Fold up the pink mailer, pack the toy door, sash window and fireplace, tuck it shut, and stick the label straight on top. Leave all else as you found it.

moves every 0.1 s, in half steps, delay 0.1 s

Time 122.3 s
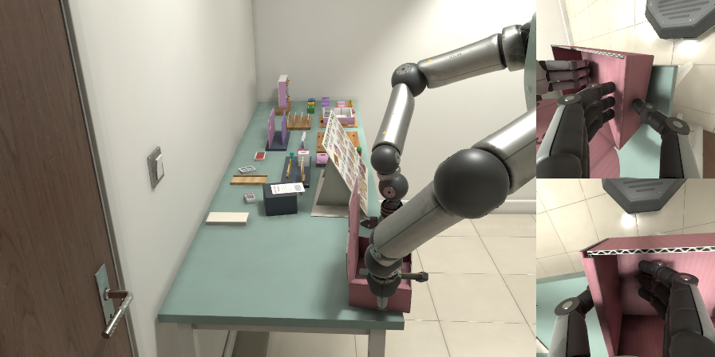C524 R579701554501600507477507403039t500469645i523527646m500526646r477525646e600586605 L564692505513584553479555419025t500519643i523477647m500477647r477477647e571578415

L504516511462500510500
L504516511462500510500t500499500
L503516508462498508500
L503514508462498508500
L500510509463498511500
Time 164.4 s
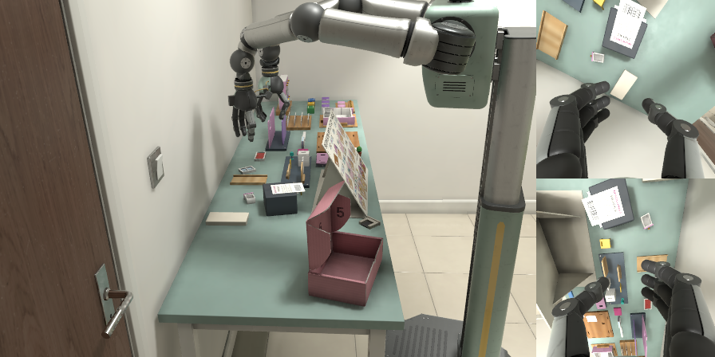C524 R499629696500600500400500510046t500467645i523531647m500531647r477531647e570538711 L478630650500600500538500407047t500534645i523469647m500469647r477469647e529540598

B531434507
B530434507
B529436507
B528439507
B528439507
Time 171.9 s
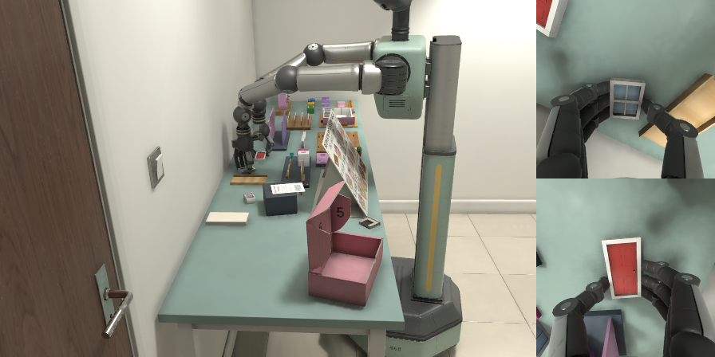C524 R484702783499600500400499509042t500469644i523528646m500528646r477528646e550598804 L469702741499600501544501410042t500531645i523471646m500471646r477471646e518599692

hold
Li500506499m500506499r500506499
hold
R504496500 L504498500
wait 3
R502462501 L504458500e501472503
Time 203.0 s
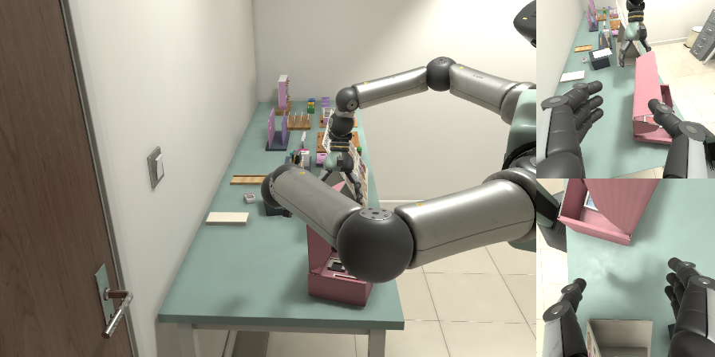C524 R540672592488590459401494514119t500431645i523567646m500568647r477568647e624586614 L518636531521548585595512470066t500543645i523459646m500459646r477459646e534591396

R415500487484532496500 L533514572e473506560
R419502484484530496500 L520506541e485504539
R421508474486526497500 L509502513e494500517
R438522454491518500500
R455538433496510500500
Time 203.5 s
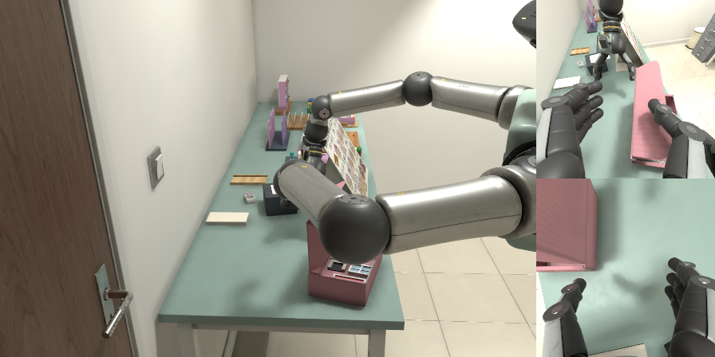C524 R520674586481585451406500535119t500431645i523567646m500568647r477568647e607594602 L522638539521547586595512470066t500543645i523459646m500459646r477459646e531591404

R467546426
R471552419
R473554415
R474550418
R478536427
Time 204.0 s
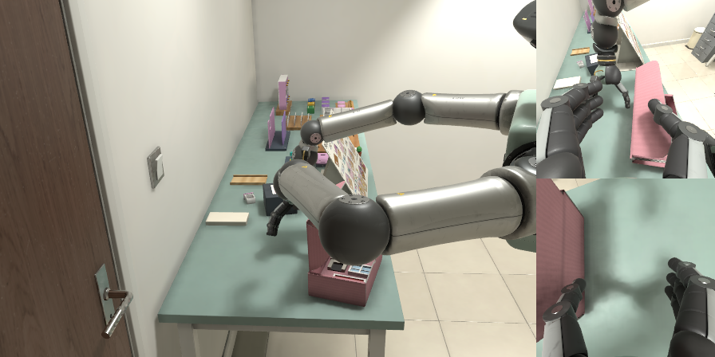C524 R510689562481585451407500536119t500431645i523567646m500568647r477568647e598604592 L521637539521547586595512470066t500543645i523459646m500459646r477459646e531591404

R484526434e476518463
R487518440e480512468
R489516445
R494510466
R501502489
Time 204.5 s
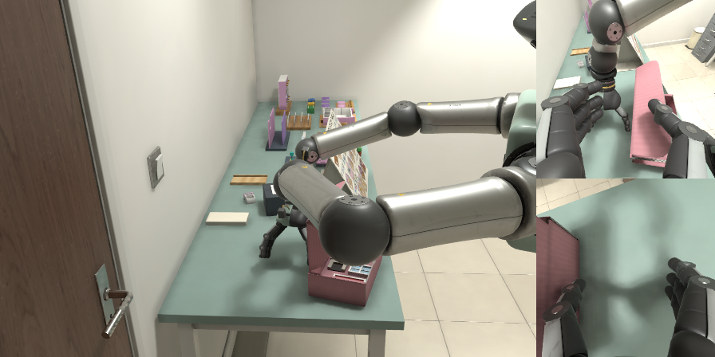C524 R506694549481585451407500537119t500431645i523567646m500568647r477568647e594608585 L521637539521547586595512470066t500543645i523459646m500459646r477459646e531591404

hold
hold
hold
hold
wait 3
R510492494 L505512498
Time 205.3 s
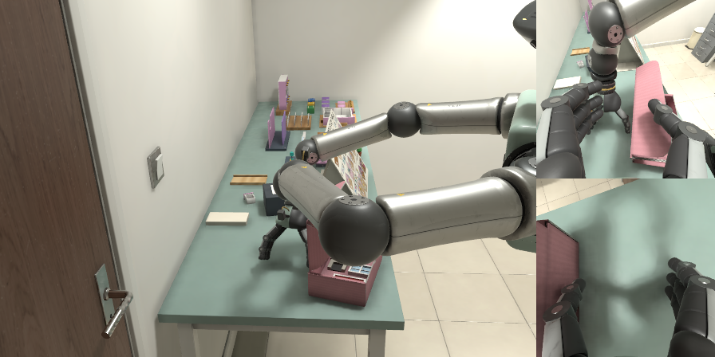C524 R506694549481585451407500537119t500431645i523567646m500568647r477568647e594608585 L521637539521547586595512470066t500543645i523459646m500459646r477459646e531591404

R513486487 L507528495501500498500
R513482487 L519532489499496493500
R513482487497500501500 L532530485498492486500
L544528479496490480500
R506496496 L552530477495488479500
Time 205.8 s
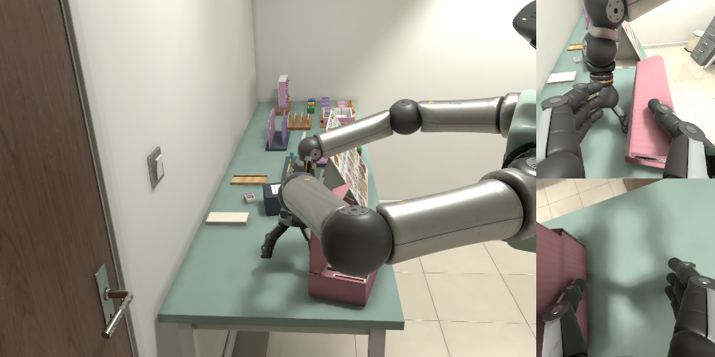C524 R509691546480584450407500537118t500431645i523567646m500568647r477568647e596607589 L526645536521546586596505474066t500542645i523459646m500459646r477459646e532596400

L554534477495488479500
L552538477495488479500
L549538477495490482500e512534479
L547538481496494489500e513544482
L545538486502504505500e510536489
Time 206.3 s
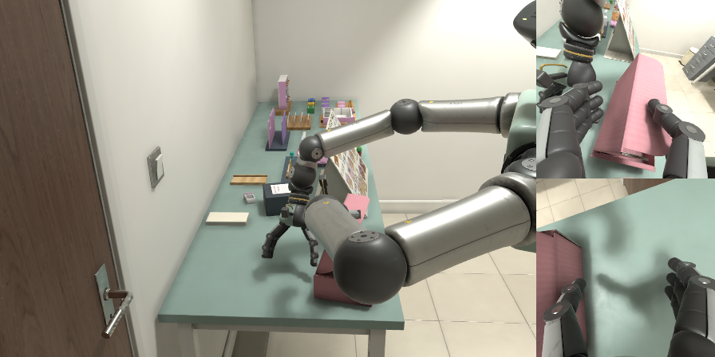C524 R509691546481584450407500537118t500431645i523567646m500568647r477568647e596607589 L539655530520546586598486485066t500542645i523459646m500459646r477459646e536605393

L540536491505512522500e505522494
L529530496507516530500
L519528503508518533500
R502498501 L509530504507516530500
L496534507505512525500
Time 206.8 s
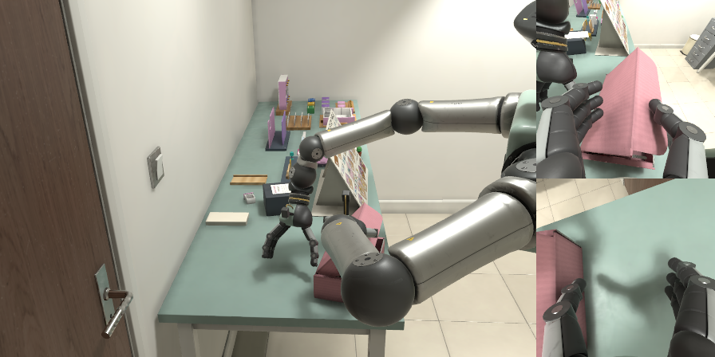C524 R509691546481584450407500537118t500431645i523567646m500568647r477568647e596607588 L547664528521546586596509472067t500544645i523459646m500459646r477459646e537609393

L488538510504508515500
L484536510501504507500
Rt500499499 L486524506t500497500
Rt500498499 Lt500495500
Lt500493501
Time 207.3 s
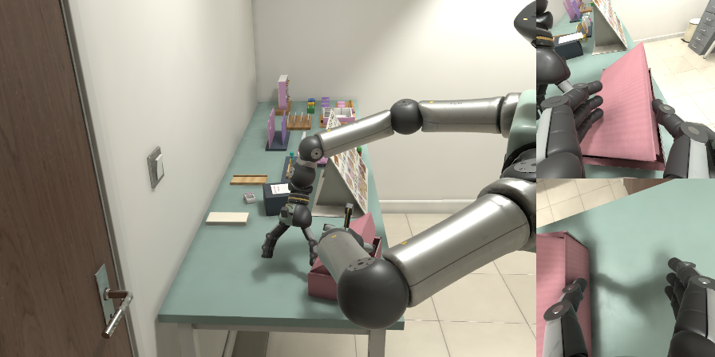C524 R509691546481584450407500537117t500433646i523567646m500568647r477568647e596607588 L545671529522546586594515468070t500547645i523459646m500459646r477459646e536612396

Rt500496499
L495502502t500492500
Rt500495498 L494512499502500510500t500491500
L495524497504504520500t500491500
L498530499505508525500t500491500
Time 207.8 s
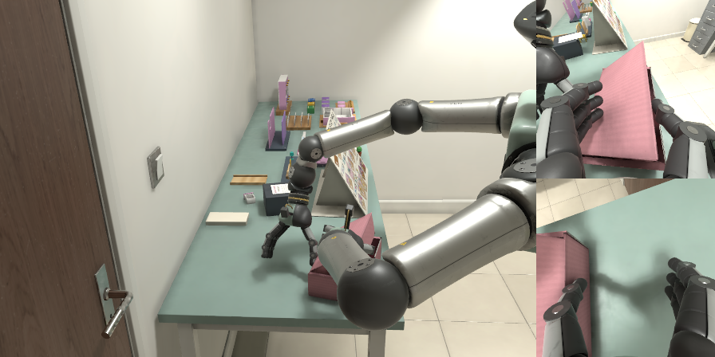C524 R509691546480584450407500537116t500433646i523567646m500568647r477568647e596607588 L546674529521547586592521467069t500545645i523459646m500459646r477459646e536613395

Rt500494498 L504530502507510526500t500491500
L511528501505510525500
Rt500494498 L513520500504508520500e496502507
Rt500494498 L517512497501504507500
Rt500494498 L519504494498498495500t500495499r500503500
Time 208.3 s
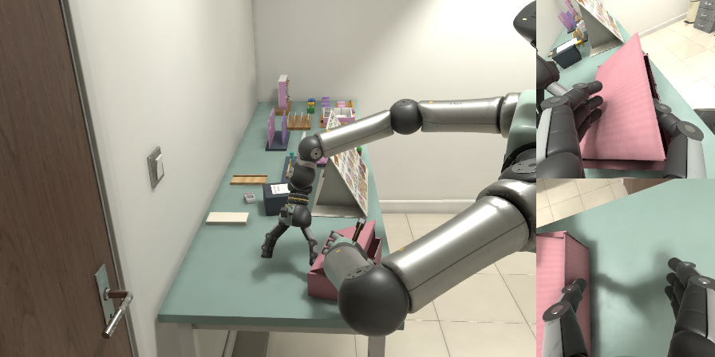C524 R509691546481584450407500536119t500431645i523567646m500568647r477568647e596607588 L548680528519546586585537462064t500541645i523459646m500459646r477455646e536615396

L518500495496492485500
L516500499495488478500t500496499r500509501
Rt500498499 L513500502494486472500t500497499r500513501
Rt500499500 L510502503492486471500r500517500
Rt500499500 L512508504491486473500r500520500
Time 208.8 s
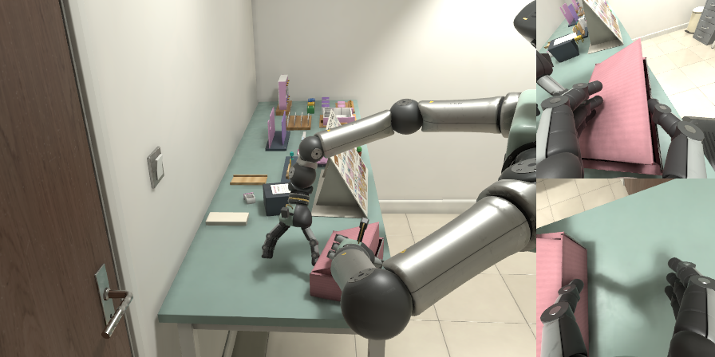C524 R509691546481584450407500537122t500428644i523567646m500568647r477568647e596607588 L551679528518546587593521469065t500542645i523459646m500459646r477447646e537617395

Rt500501500 L515514501493488474500t500495500i500501500m500501500r500505501
L514518498495494482500t500491500i500503500m500503500
Rt500502501 L508520497t500487499i500506500m500505500r500509501
Rt500502501 L502512501t500503500i500499500m500499500r500512500
Rt500502501 Lr500514500
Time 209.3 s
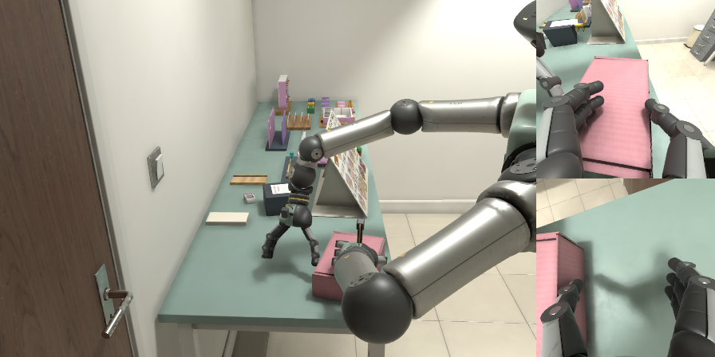C524 R509691546481584450407500537121t500429644i523567646m500568647r477568647e596607588 L553682528519546587596508475055t500534644i523462646m500462646r477448647e538619395

L504504500497500496500r500516499
L504504500r500516499
Lr500515499
Lr500513499
R504496506t500502500i500498500m500498500r500499500 L504500500t500498500i500502500m500502500r500507500
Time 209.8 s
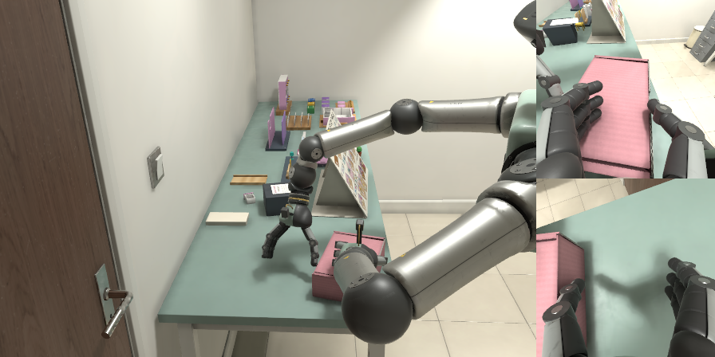C524 R509691546481584450407500537120t500430645i523567646m500568647r477568647e596607588 L553682528519546587597507475065t500542645i523459646m500459646r477458646e538619395

R507486535500498500500t500505500i500494500m500495500r500495500 L503468499t500495500i500505500m500505500
R514474567500496500500t500508500i500491500m500492500r500492500 L498434499498500499500t500491500i500509500m500509500r500506501e495464493
R524460583t500510500i500490500m500490500r500490500 L487420500499504506500t500489500i500511500m500511500r500507501e493452492
R533454581500498500500t500509500i500489500m500489500r500490500 L477432497496512512500t500488500i500512500m500511500r500509500
R541446579t500507500i500489500m500489500r500489500 L459442493495518520500t500488500i500512500m500512500r500510500
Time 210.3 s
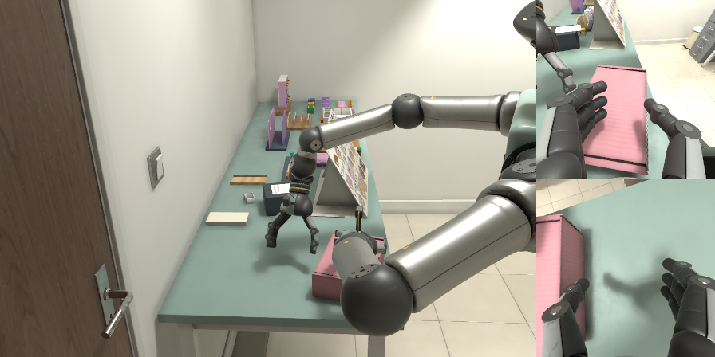C524 R512685560481584450406500535100t500439645i523557646m500558647r477558647e601601595 L551669527520548586596509473047t500533645i523469646m500469647r477467647e537610393

R543444575502500501500t500506500i500489500m500489500r500489500 L445452489493522523500t500488500i500511500m500512500r500511500
R541452570508504502500t500506500i500489500m500489500r500489500e542462545 L439458488494524526500t500493500i500505500m500506500r500511500
R532468561514508503500t500508500i500489500m500489500r500489500 L439460488493524528500t500495500i500505500m500505500r500505500
R522484551521512503500t500509500i500488500m500488500r500489500 L439460488492524530500t500496500i500504500m500503500r500505500
R514498543529514505500t500510500i500488500m500488500r500488500 L441462489493524528500t500497499i500501500m500502500r500501500
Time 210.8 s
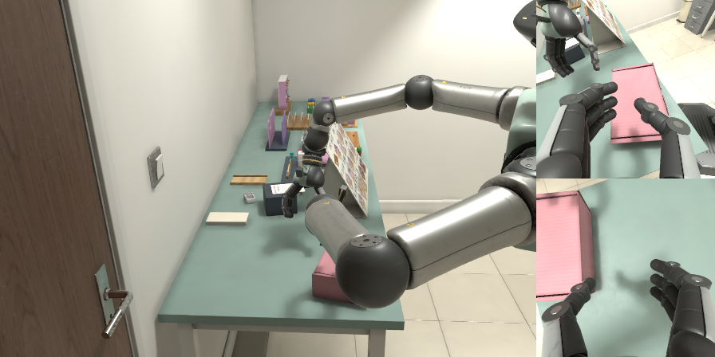C524 R521673579478588457408495539074t500449645i523540646m500541647r477541647e613593607 L536657524524558578584528453022t500521645i523481646m500481647r477481647e535599395

R511502541532516507500t500510500i500488500m500488500r500488500 L439462488493524528500t500499500i500501500r500501500
R510504543531518509500t500510500i500495500m500495500r500495500 L440460486493524528500t500499500
R510504543531518509500t500509500i500496500m500495500r500495500 L439458488493526528500t500495498i500503499m500503499r500503499
R511504541532518507500t500510500r500496500 L441462489491524527500t500499500i500501500m500501500r500501500e488450539
R508504542532518507500t500511500i500498500e504490502 L439462488490524529500t500496499i500502500m500502500r500502500
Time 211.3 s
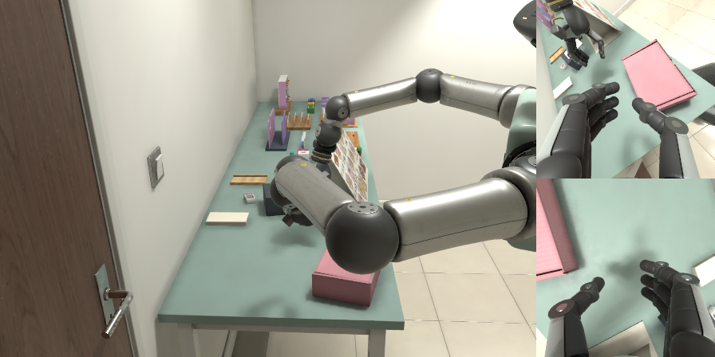C524 R524675593466594492417474549047t500463645i523528647m500528647r477529647e620591612 L517646520525570567558544432015t500517644i523484646m500484646r477483646e532588402

R509504540532518507500t500503499i500498500m500498500r500497499e499486497 L440460486492524530500t500494498i500503499m500503499r500503499
R509504540532518507500t500501499i500499500m500499500r500499500 L440460486493524528500t500502501i500500501m500499500r500500501
R509506540534518508500t500503500 L440460486493524528500i500499501r500499501
R508504542534518508500t500504500i500499500m500499500r500499500 L441458489493524528500m500498501
R509506540532518507500t500508498i500497499m500497499r500497499 L442462487491524527500t500502501
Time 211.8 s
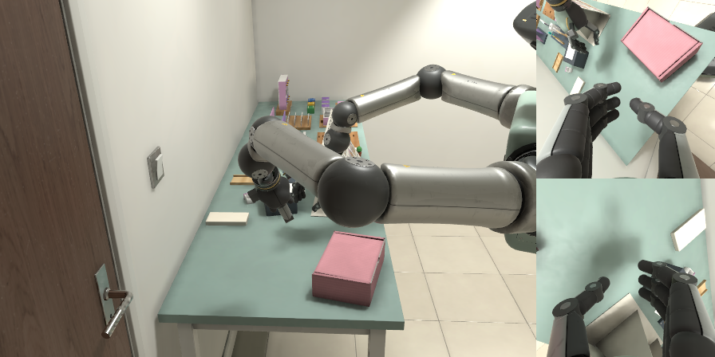C524 R525677604462589523427455552040t500469645i523526646m500526647r477526647e619589611 L502636517519579558531551420016t500517644i523484647m500484646r477483647e531575412

R508506542531518509500t500502500i500501500m500501500r500501500 L440460486492524530500
R509508540531518509500i500501500m500501500r500501500 L442460487492524530500
R509506540532518507500 L442460487492524530500e507448553
R508506542532518507500 L445464489494522526500
R508506542534518508500 L469476491496514516500
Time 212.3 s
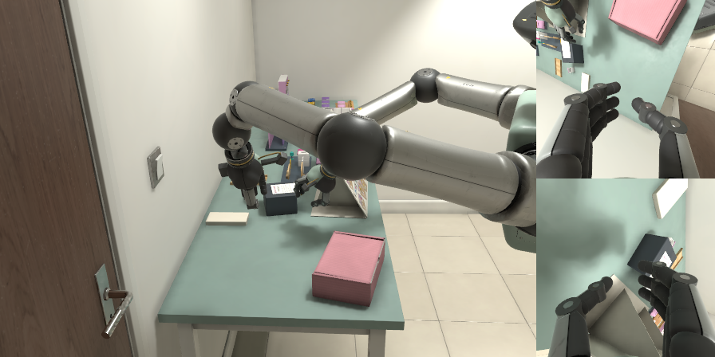C524 R527678616462575555440436547037t500472645i523526646m500526646r477526646e613591607 L485626513510587548498549413017t500518645i523484647m500483647r477483647e533562424

R509508540534518508500e466544474 L493492496
R508508542532518507500e469550472 L501498498499500502500
R508508542532518507500e471558468
R506506541532518507500e478572471
R508508542531518509500e486578473
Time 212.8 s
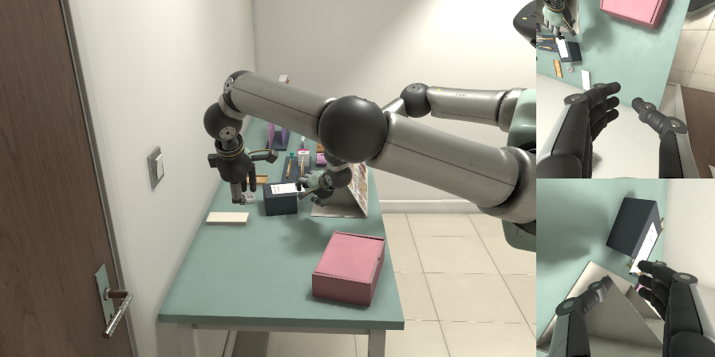C524 R528680630471549582453418532037t500472645i523526646m500526646r477526646e606605600 L482624512507588547492547412018t500518645i523484647m500483647r477483647e533561425

R510508543534518508500e484572470
R509508540532516507500e485562468
R506504523520510505500
hold
L504498500
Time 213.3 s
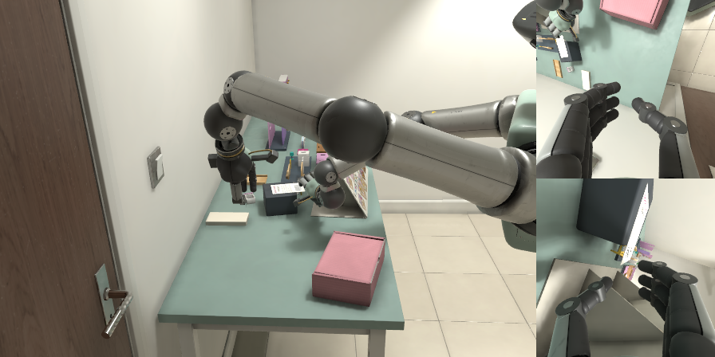C524 R530682639479530593460410520037t500472645i523526646m500526646r477526646e603618594 L482625512507588547492547412018t500518645i523484647m500483647r477483647e533561425

hold
hold
hold
L504500500
L504500500
hold
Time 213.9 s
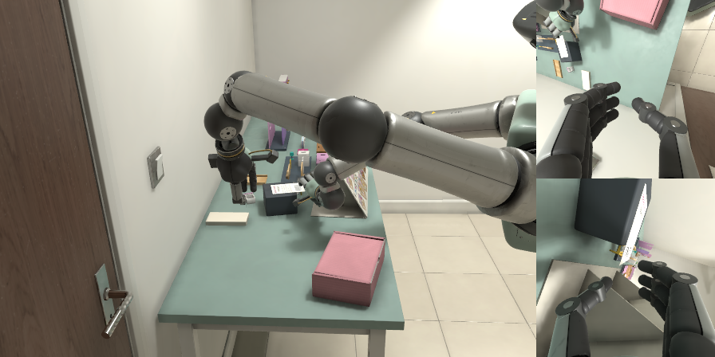C524 R530682638479529593460410519037t500472645i523526646m500526646r477526646e603618594 L482625512507588547492547412018t500518645i523484647m500483647r477483647e533561425

hold
R490510520500498500500e502500501
R476520539501498498500e501502503
R475518546501498498500e503506499
R480512539e499504497
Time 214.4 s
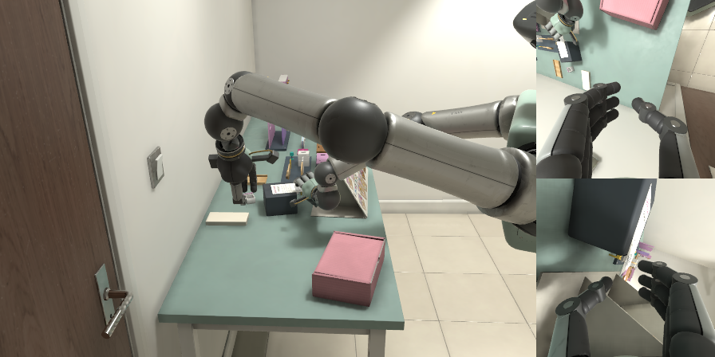C524 R525686646479529593460411519037t500472645i523526646m500526646r477526646e604619595 L482625512507588547492547412018t500518645i523484647m500483647r477483647e533561425

R487508536e500504500
R490502529
R497500519
hold
hold
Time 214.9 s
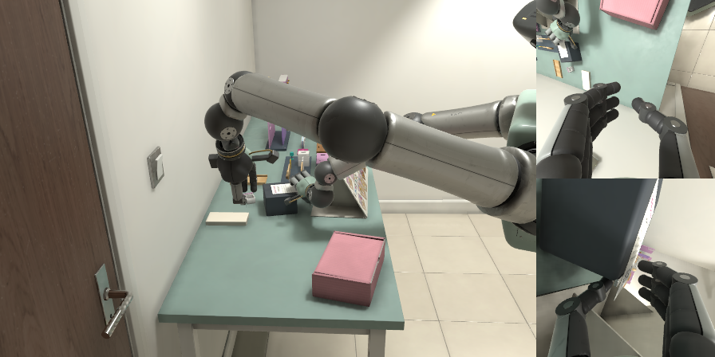C524 R523687652478529593459411519037t500472645i523526646m500526646r477526646e604619595 L482625512507588547492547412018t500518645i523484647m500483647r477483647e533561425

hold
Rt500506500m500497501
Rt500509499m500493498
Rt500510497m500493498
Rt500510497m500493498
Rt500509497m500493498
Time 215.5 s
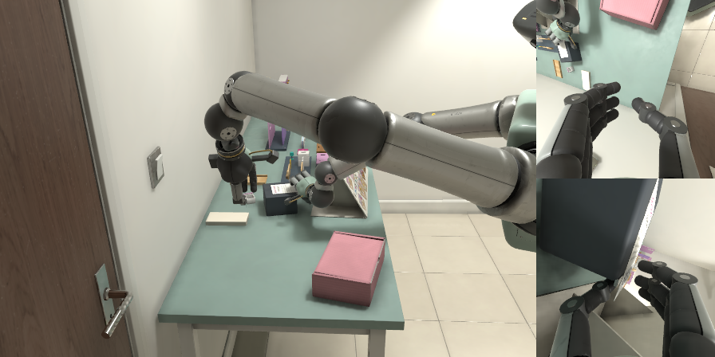C524 R523687652478529593459410519020t500481643i523526646m500519645r477526646e604619595 L482625512507588547492547412018t500518645i523484647m500483647r477483647e533561425

Rt500508498m500494498
Rt500507498m500494497
Rt500507498m500494497
Rt500507498m500494497
Rt500507498m500494497
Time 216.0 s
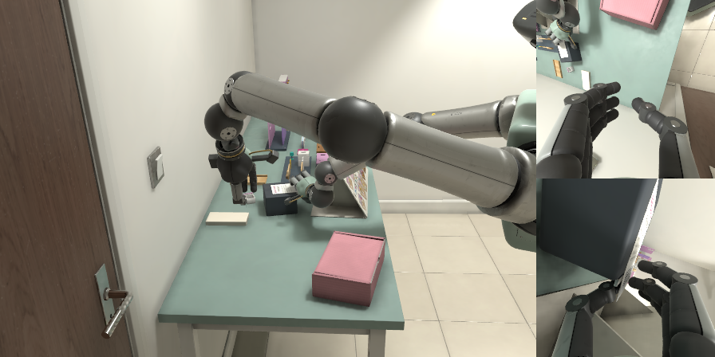C524 R523687652478529593459410519000t500492640i523526646m500510641r477526646e604619595 L482625512507588547492547412018t500518645i523484647m500483647r477483647e533561425

Rt500506498m500494497
Rt500505500
Rt500505500
hold
R506496501t500505499
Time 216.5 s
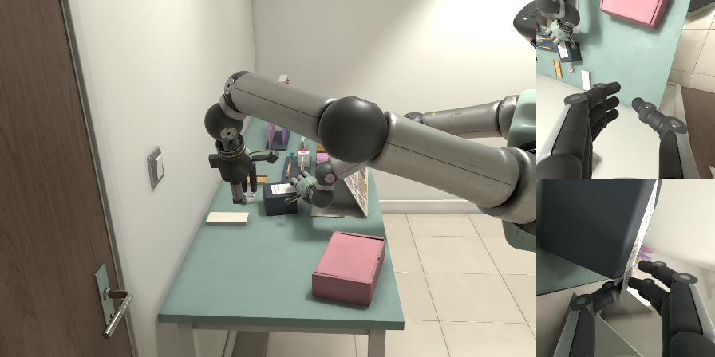C524 R523687651478529593460410519000t500495641i523526646m500510641r477526646e604619595 L482625512507588547492548412018t500518645i523484647m500483647r477483647e533561425

R513490500t500506499
R518482500501500503500
R516472499499500506500m500493497e522494527
R509464495499500511500
R503464495498500513500
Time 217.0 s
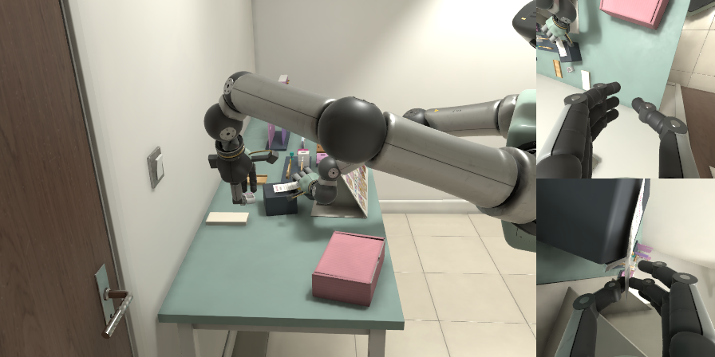C524 R525681651476529593464409519000t500496642i523526646m500510641r477526646e609617601 L482625512507588547492547412018t500518645i523484647m500483647r477483647e533561425

R498470495499500511500
hold
R503496499
hold
hold
R502488479500498504500
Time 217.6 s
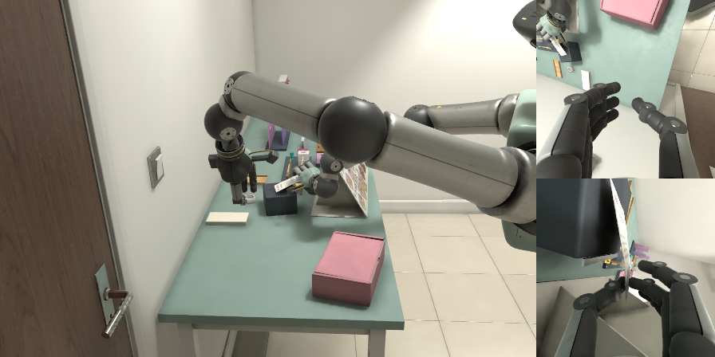C524 R524678651475528593468407519000t500496642i523526646m500511641r477526646e610616602 L482625512507588547492547412018t500518645i523484647m500483647r477483647e533561425

R501478458500496509500e513510509
R503474444498490508500e526510520
R510474440500482504500e535500528
R512474435502474501500
R515474434500468500500
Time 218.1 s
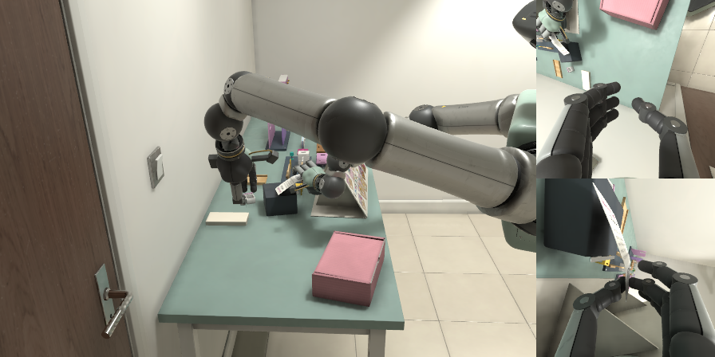C524 R525671636461527588470406515000t500496642i523526646m500511641r477526646e619616609 L482625512507588547492547412018t500518645i523484647m500483647r477483647e533561425

R515468434501464498500
R516462436502464496500
R514460440503466495500
R512460444503466495500
R504456437502468496500e502414501
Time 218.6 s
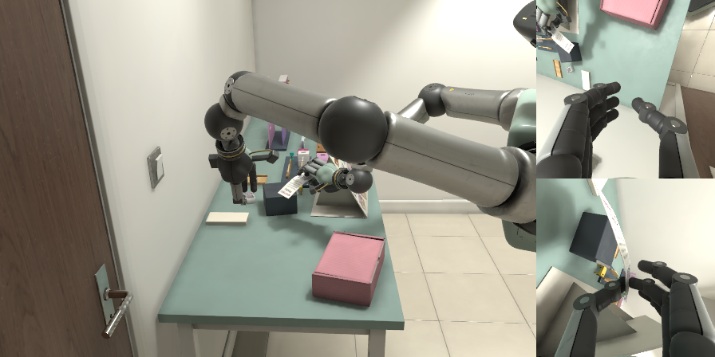C524 R528663620437527573465407504000t500496642i523526646m500511641r477526646e624595615 L482625512507588547492547412018t500518645i523484647m500483647r477483647e533561425

R493454432503474499500e493438492
R482454424504478502500e482462487
R472450417504480504500
R467448410504480504500
R467450412505482503500
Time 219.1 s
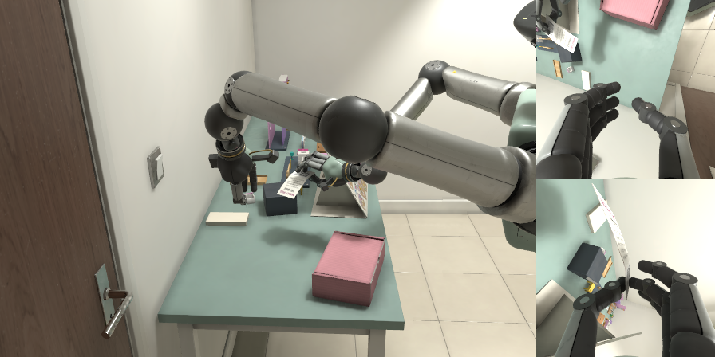C524 R522649597421523556466406491000t500497642i523526646m500511641r477526646e621586612 L482625512507588547492547412018t500518645i523484647m500483647r477483647e533561425

R469450413506482505500
R469450413506482505500e461484470
R467448412504482504500e461482467
R469450413504482504500
R469450413506482505500
